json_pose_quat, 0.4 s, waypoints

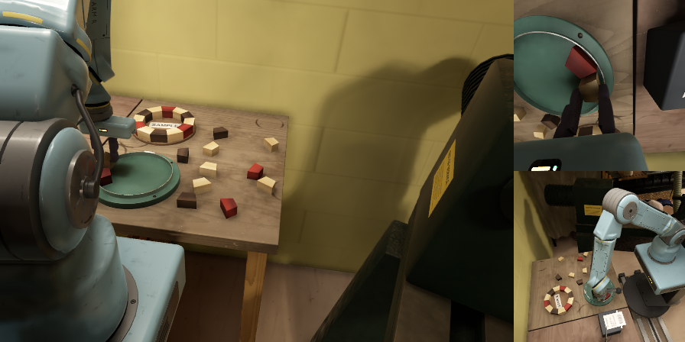R 473 158 57, -9 0 -100, 0 100 -1, 24. Camera -157 -213 513, 81 4 -58, 11 -99 8
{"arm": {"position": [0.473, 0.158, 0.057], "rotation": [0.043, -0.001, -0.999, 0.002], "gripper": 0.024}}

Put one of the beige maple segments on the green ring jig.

{"arm": {"position": [0.469, 0.160, 0.042], "gripper": 0.000}}
